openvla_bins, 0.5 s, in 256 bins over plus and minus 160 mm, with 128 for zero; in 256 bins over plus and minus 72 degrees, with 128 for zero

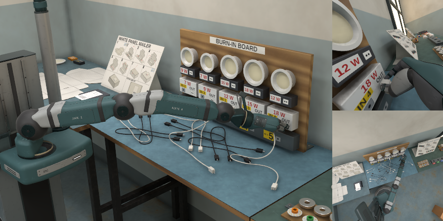R 430 57 1637, 71 19 68, 65 21 -73, 4, tips 15 35 123, 15 64 126, 6 45 63. Base. Camera 802, -5 -92 -38

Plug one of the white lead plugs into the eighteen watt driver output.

103 120 104 130 130 132 37 128 123 128 128 131 128 128 127 135 128 128 128
